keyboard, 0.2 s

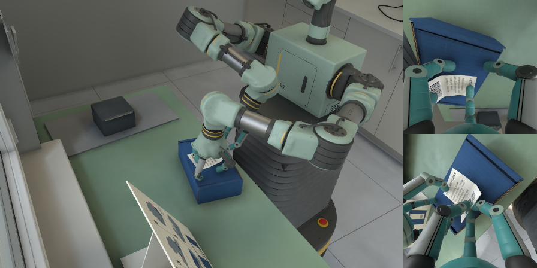R 88 744 858, -48 85 -23, 76 53 38, 0, tips 0 -7 147, 6 5 145, -6 5 146. L 42 766 776, -8 99 8, -44 3 -90, 58, tips 0 36 138, 32 -19 139, -33 -18 139. Base. Camera 839, 2 63 78, 100 -4 0

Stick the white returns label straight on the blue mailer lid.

-
